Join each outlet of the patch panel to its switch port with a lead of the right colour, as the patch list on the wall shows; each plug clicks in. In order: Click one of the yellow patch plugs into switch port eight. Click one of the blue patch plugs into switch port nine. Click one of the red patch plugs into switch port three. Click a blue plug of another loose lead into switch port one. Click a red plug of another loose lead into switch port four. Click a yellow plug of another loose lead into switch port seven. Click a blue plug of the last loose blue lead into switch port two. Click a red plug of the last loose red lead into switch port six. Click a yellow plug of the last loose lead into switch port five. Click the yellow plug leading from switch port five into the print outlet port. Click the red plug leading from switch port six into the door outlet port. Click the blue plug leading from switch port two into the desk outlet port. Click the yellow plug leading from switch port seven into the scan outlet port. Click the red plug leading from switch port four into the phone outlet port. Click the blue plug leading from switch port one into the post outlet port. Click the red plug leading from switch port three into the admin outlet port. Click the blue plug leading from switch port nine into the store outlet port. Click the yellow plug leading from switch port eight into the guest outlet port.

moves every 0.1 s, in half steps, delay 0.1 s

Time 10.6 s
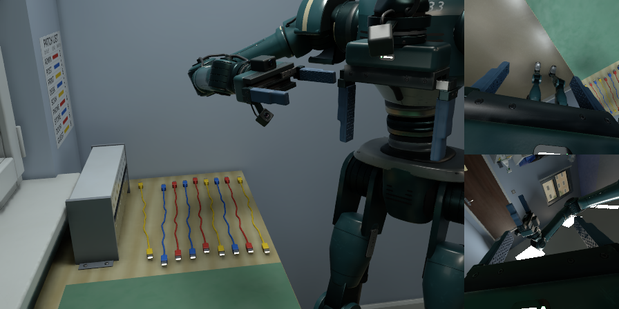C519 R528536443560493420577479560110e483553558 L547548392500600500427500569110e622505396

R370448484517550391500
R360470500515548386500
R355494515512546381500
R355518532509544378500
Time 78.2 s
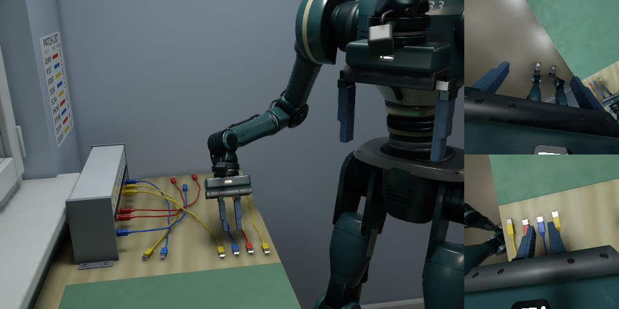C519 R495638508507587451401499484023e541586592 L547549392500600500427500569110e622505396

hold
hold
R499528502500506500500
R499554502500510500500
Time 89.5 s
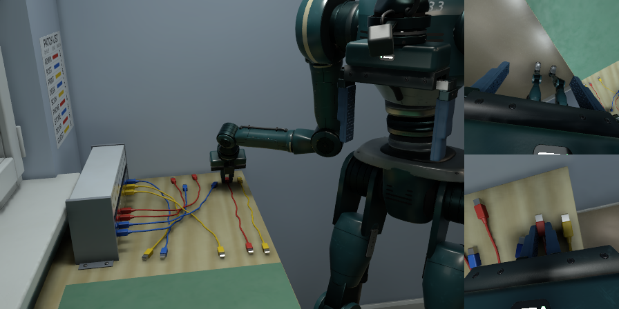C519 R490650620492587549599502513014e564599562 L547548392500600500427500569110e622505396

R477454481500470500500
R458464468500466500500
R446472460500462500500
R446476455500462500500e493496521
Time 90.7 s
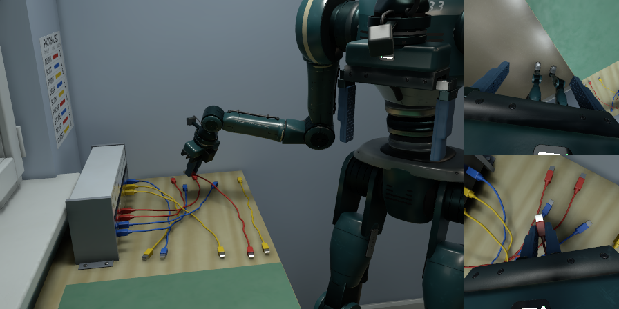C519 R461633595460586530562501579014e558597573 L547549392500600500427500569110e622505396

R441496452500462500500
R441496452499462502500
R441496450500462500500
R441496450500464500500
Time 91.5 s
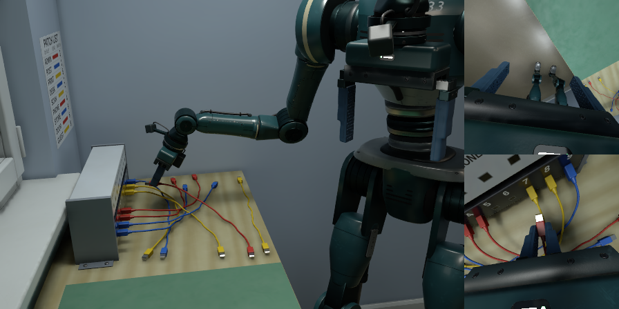C519 R436632574449586505510500599014e539593579 L547548392500600500427500569110e622505396

R466526469500472500500
R478526479500480500500
R489516490500488500500
hold
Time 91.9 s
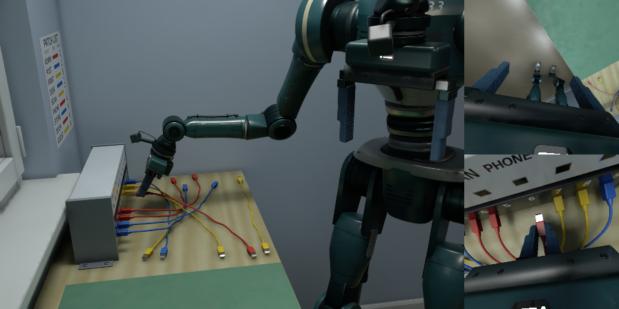C519 R429636567449586495490500600014e531590579 L547548392500600500427500569110e622505396

hold
hold
R494502500498500499500
R484504498
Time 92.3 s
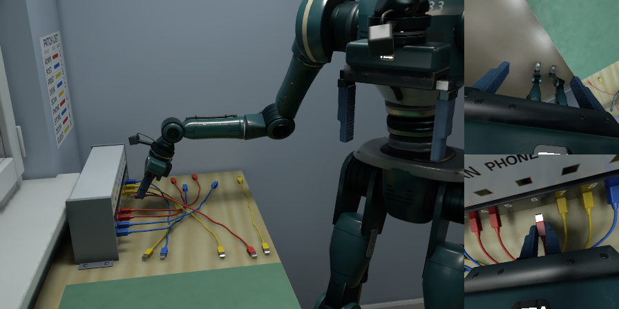C519 R428637566450586493487500599014e531590579 L547548392500600500427500569110e622505396

R482504498
R484502497
R484500497
R480500497
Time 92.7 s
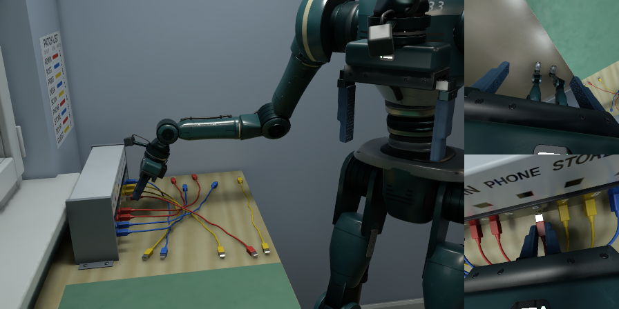C519 R424638566450586493486500599014e528589578 L547548392500600500427500569110e622505396

R480502497
R478500496500500500500
R476500496
R476500496
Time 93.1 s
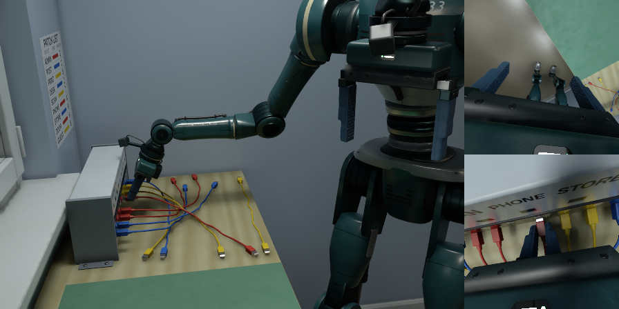C519 R421638566451587493487500599014e524588577 L547548393499600500427500569110e622505396

R478500496
hold
hold
R484500497
R492500497
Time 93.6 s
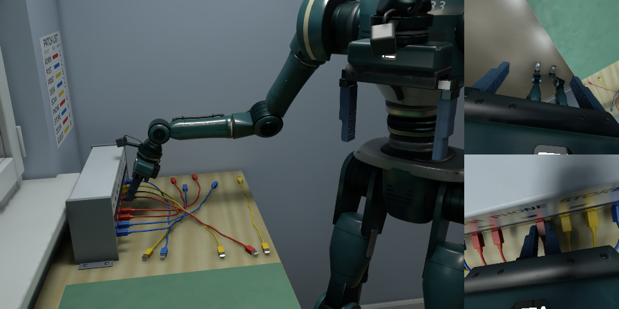C519 R420638566451587493487500599014e522588576 L548548393499600500427500569110e622505396

R500500500
R503500499
R503500499
hold
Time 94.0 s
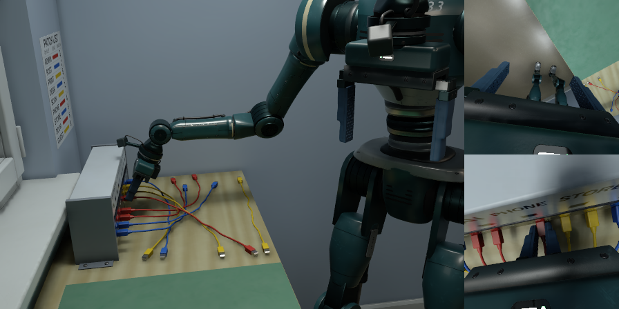C519 R420638566450586493487500599014e523588577 L547549392500600500427500569110e622505396

hold
R503500499500500500510
R503500499500500500509
hold
hold
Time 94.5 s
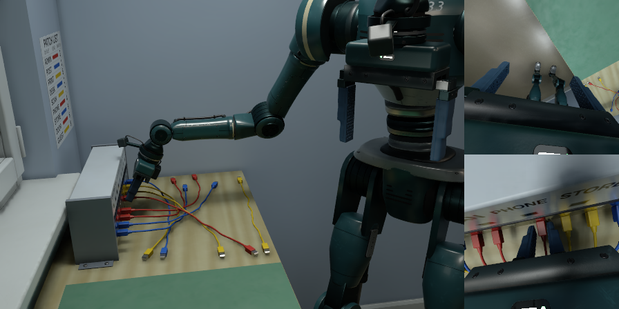C519 R420638565450586493487500599021e523588577 L547548392500600500427500569110e622505396

R511490504500502500500
R528470512500506500500
R545464522500516500500
R554478534500528500500
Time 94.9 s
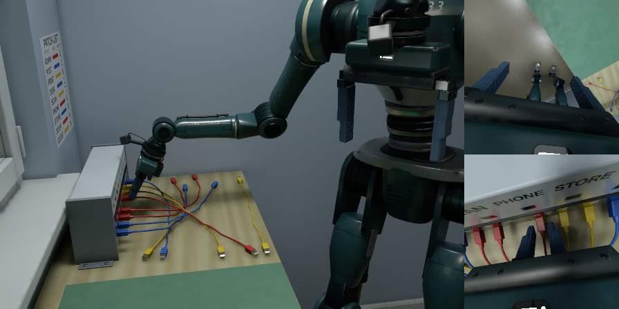C519 R423635566450586494489500599023e526589578 L547549392500600500427500569110e622505396

R560494540500536500500
R561498543500536500500
R561500543500536500500
R559502544500538500500
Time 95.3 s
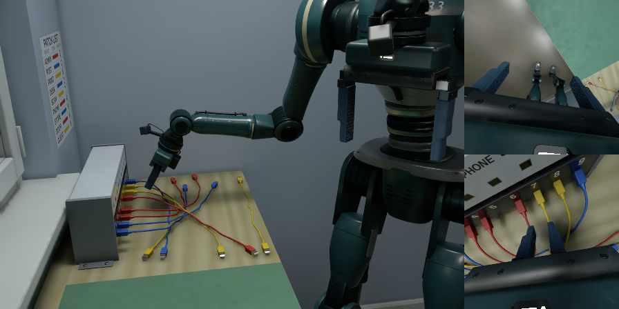C519 R436632574450586505512501599023e539593579 L547549392500600500427500569110e622505396

R559504544500538500500
R559506542501536498500
R559506542501536498500
R561506543500536500500
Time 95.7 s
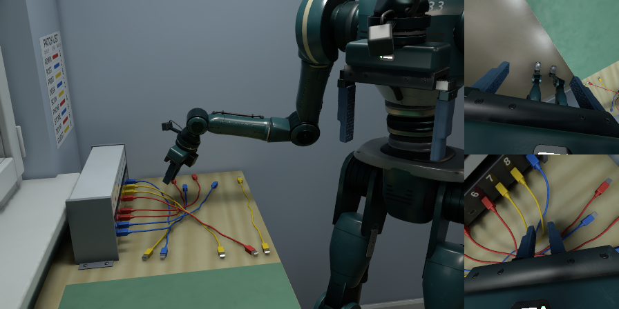C519 R447633583452586517536501593023e550595576 L547548392500600500427500569110e622505396

R561506543502536501500
R561506543502536501500
R559506542500536500500
R561506543501538498500
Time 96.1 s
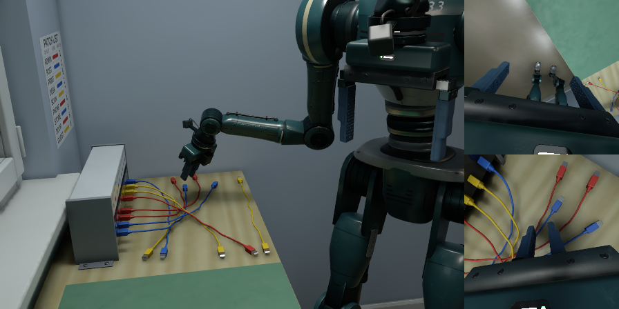C519 R460634592459586529559501581023e559597572 L547548393500600500427500569110e622505396

R561506543501538498500
R562504541500536500500e531500485
R562506541500536500500e530498487
R562506541500536500500
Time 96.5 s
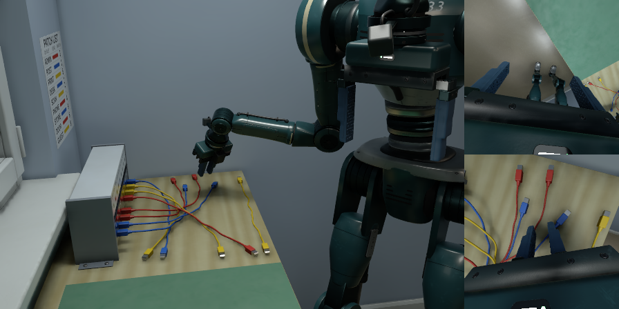C519 R475636602470587540581501559023e566597568 L547549392500600500427500569110e622505396

R562506541500536500500
R563506539501536498500e525494502
R563504539501536498500e529486527
R560504540500536500500e530484534
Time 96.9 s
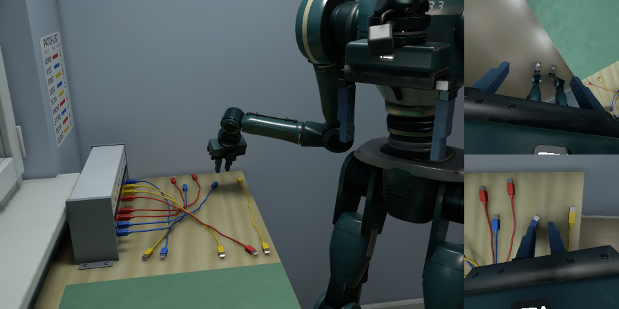C519 R487637610480587545593502538023e572596565 L547548392500600500427500569110e622505396

R552504533500532500500e525486526
R540504525500524500500e516490514
R524502515500514500500e509496505
R511500506
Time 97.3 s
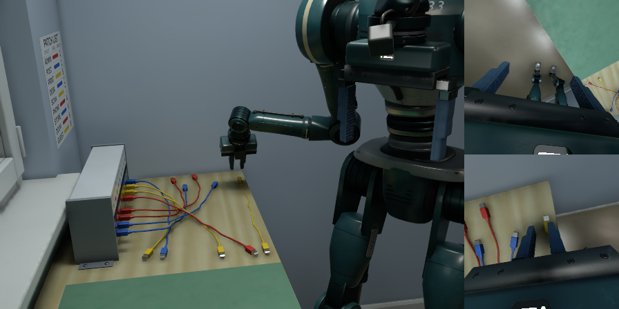C519 R500638618492587549599502512023e577593571 L547548392500600500427500569110e622505396

R502500501
hold
hold
R498526499501498498500e505492517
R499552497e505490521
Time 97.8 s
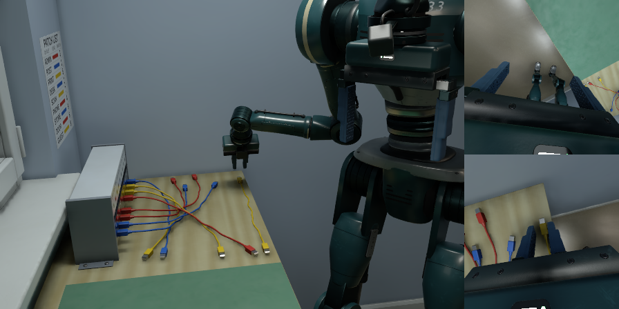C519 R501638619494587549599502510023e578593571 L547548392500600500427500569110e622505396

R503556499500498500500
R501544498
R501528498
R500514500
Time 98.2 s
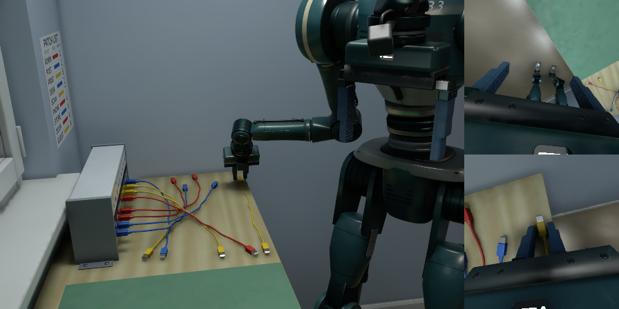C519 R501648619493587549599501511023e578592573 L547548393500600500427500569110e622505396

R500506500
hold
hold
R500500500500500500477
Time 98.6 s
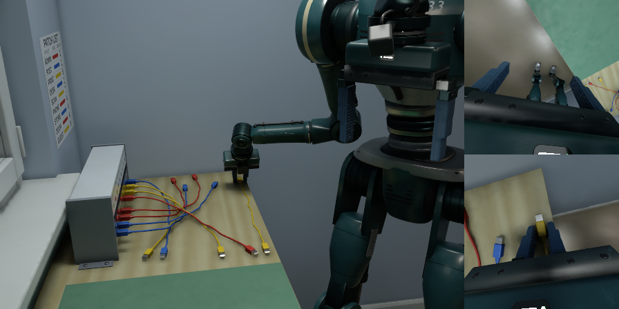C519 R501650618493587549599501511023e578593573 L547548392500600500427500569110e622505396

hold
hold
hold
hold
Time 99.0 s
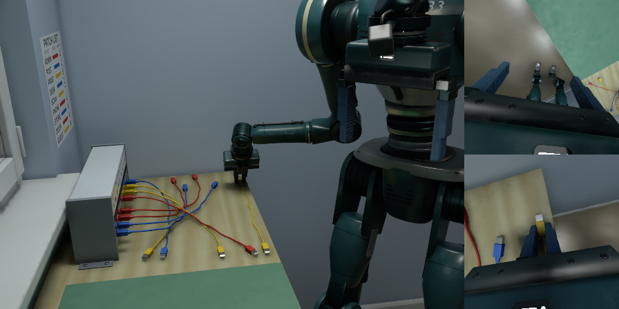C519 R501650618493587549599501511014e578593573 L547548392500600500427500569110e622505396

hold
R495476496500488500500
R488452492500476500500
R470450477500468500500
R451464459500464500500
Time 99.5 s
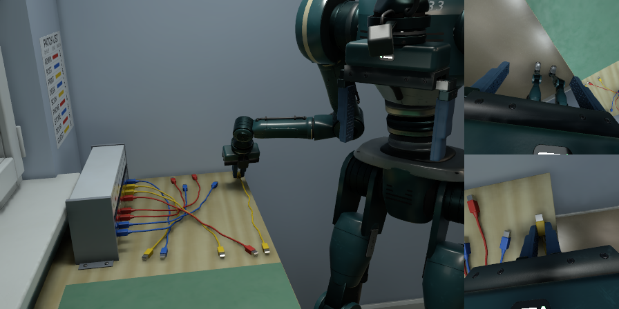C519 R500645618489587549598501520014e580591574 L547548392500600500427500569110e622505396

R438474448500462500500e482498521
R435476445500462500500e475500523
R436478446500462500500e471500522
R436478446500462500500e467502520
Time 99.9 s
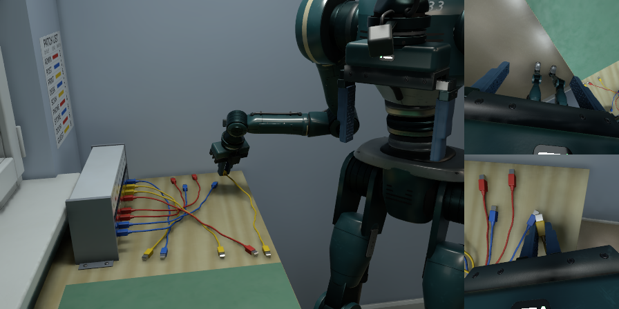C519 R488639607476586544589501546014e577591579 L547549392500600500427500569110e622505396

R435480445500462500500e463500521
R435482443497464501500e459500520
R435486443497464501500
R433490444500462500500
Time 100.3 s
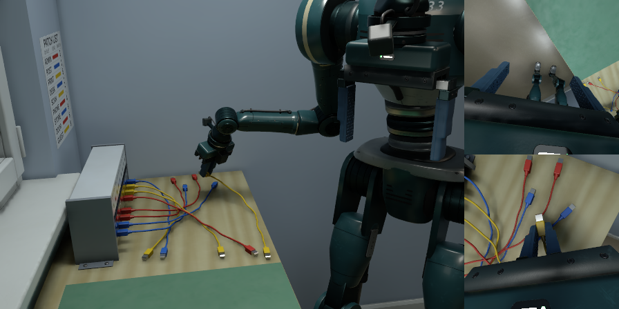C519 R472634594464587535570501571014e569591583 L547548392500600500427500569110e622505396

R433494444500462500500
R433496443500462500500
R433498443499462502500
R433498443499462502500
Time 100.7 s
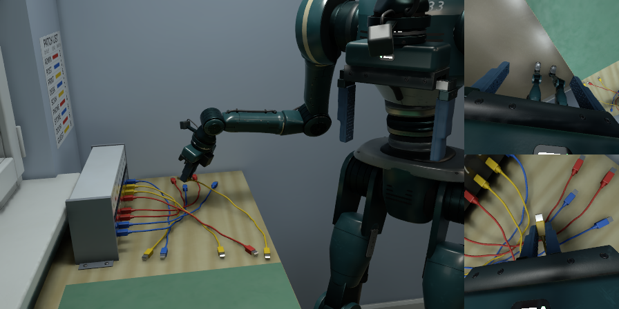C519 R458632581455586524547500588014e558591586 L547548393500600500427500569110e622505396

R435498443500462500500
R435496443500462500500e437488512
R436496441498462499500
R438498442498462499500
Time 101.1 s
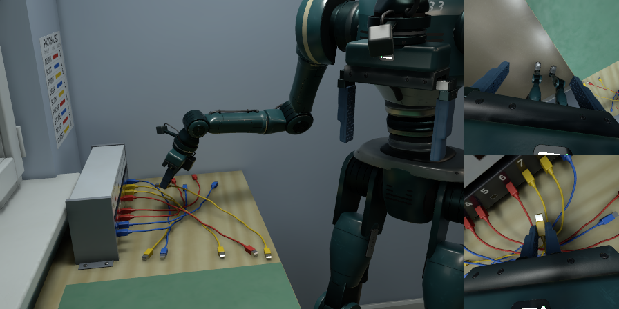C519 R445632571451586512524500597014e545590587 L547549392500600500427500569110e622505396

R440508447500462500500
R446520454499464502500
R461526465499472502500
R476526477500480500500
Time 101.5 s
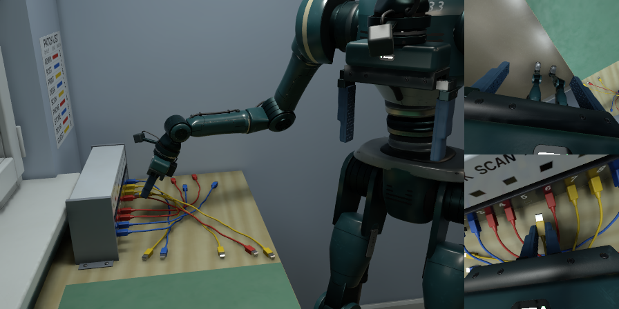C519 R432634559449586498497500600014e531587587 L547548392500600500427500569110e622505396

R489518488500488500500
R497506497
hold
hold
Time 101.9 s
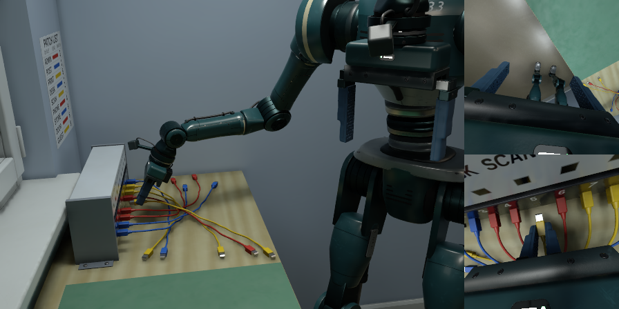C519 R429637556449586493487500599014e528586586 L547548392500600500427500569110e622505396

R492502499
R482504496
R481504493
R484502497
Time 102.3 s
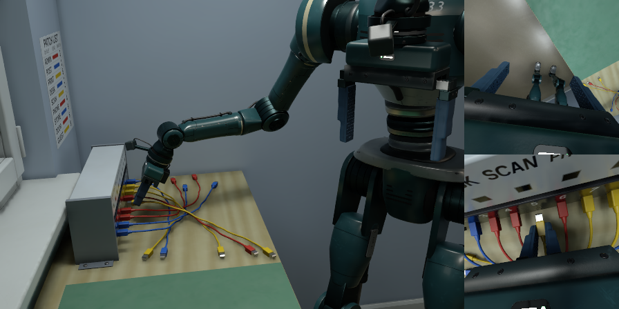C519 R427638556449586493487500599014e526586585 L547548393500600500427500569110e622505396

R484500497
R482500498
R480502497
R478500496
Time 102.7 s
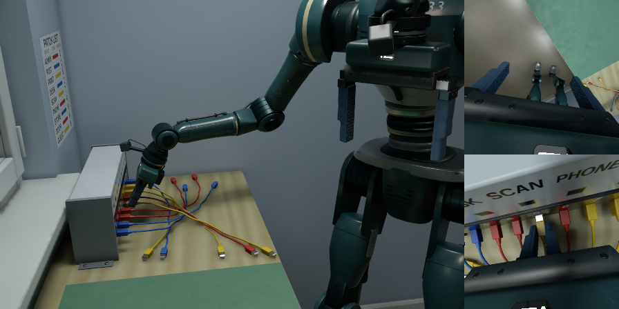C519 R423638555450586493487500599014e523585583 L547548393500600500427500569110e622505396

R474500495
R472500494499498502500
R472502494
hold
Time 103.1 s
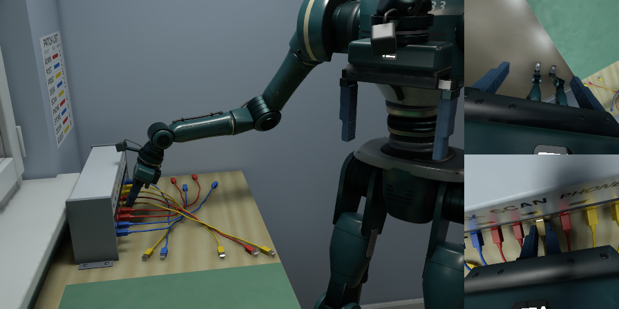C519 R421638555451587494487500599014e520585581 L548548393499600500427500569110e622505396

hold
R482500496
R491500497
R498500499
R501500498
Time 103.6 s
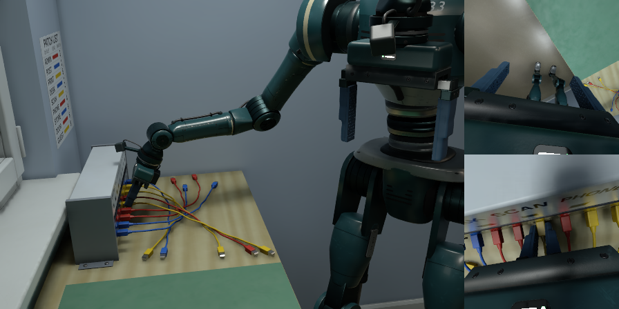C519 R421638555451587494487500599014e520585581 L547548393500600500427500569110e622505396

R501500498
hold
hold
R501500498498500499510
R501500498498500499509
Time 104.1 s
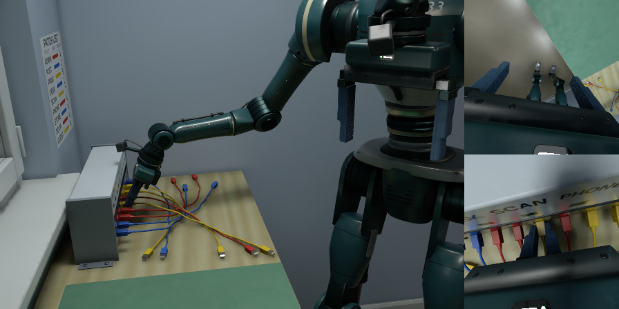C519 R421638555450586493487500599014e521585582 L547548392500600500427500569110e622505396

hold
hold
hold
hold
hold
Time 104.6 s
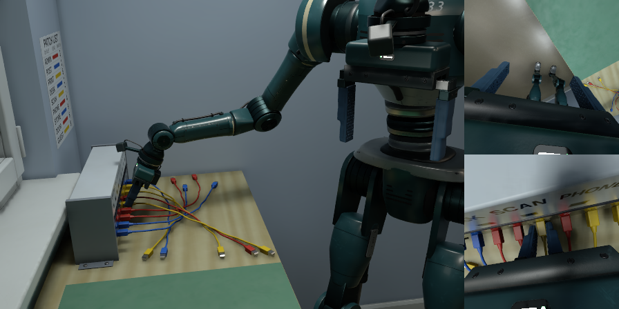C519 R421638555450586493487501599022e521585581 L547548392500600500427500569110e622505396

hold
R510490501500498500500
R528470499500492500500
R541466491500482500500
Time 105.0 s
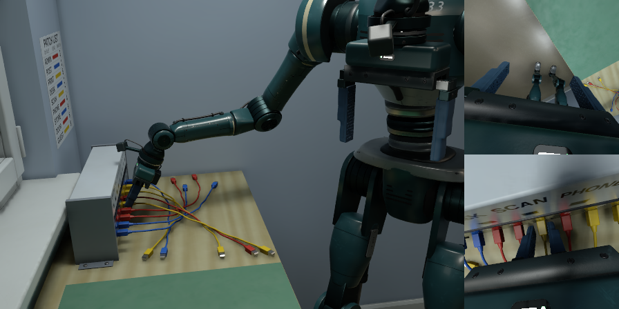C519 R422637555450586492486501599023e522585582 L547549392500600500427500569110e622505396

R546478482501472498500
R547494474501466498500
R548498472501464498500
R548498472501462498500
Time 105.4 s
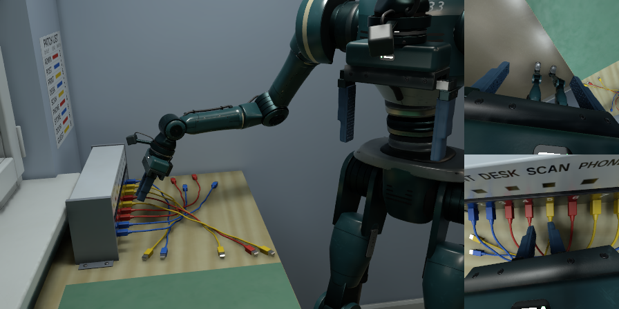C519 R431632552452587485471500596023e527583590 L547548393500600500427500569110e622505396

R548498472501462498500
R548502472503462497500
R549504470503464499500
R550504471503464499500
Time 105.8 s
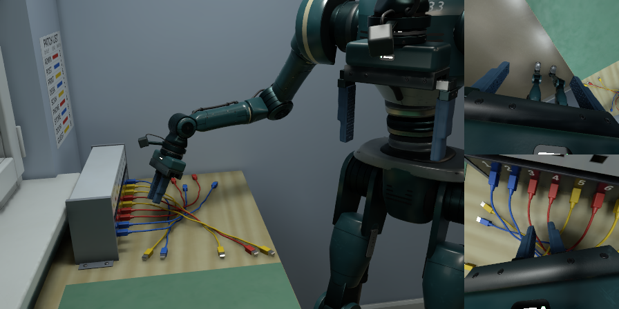C519 R441632546459587474446499584023e531580596 L547548393500600500427500569110e622505396

R550502471503462499500
R549502470503462499500
R549504470503464499500
R549504470502464501500
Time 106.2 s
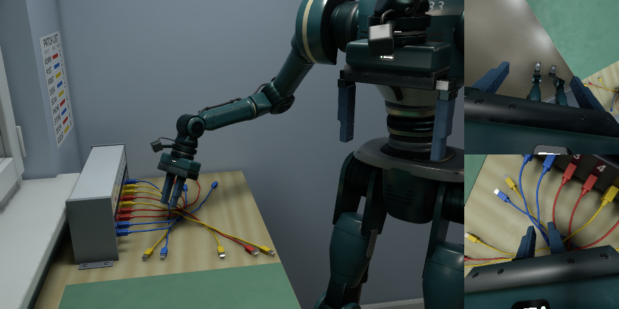C519 R453633539469589465422497563023e532577600 L547548393500600500427500569110e622505396

R549504470502462501500
R549504470504462499500
R550504471504462499500
R550502473503464499500
